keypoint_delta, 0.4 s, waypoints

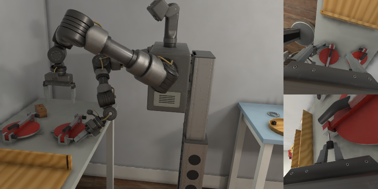R -300 652 1159, -75 56 -36, 8 61 78, 20. L -351 416 1092, -1 100 0, -99 -1 11, 110. Base. Camera 688, 1 33 95, 100 -4 0

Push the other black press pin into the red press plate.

R478500502501511517499487486 L501500500498499500498501500 B500500500
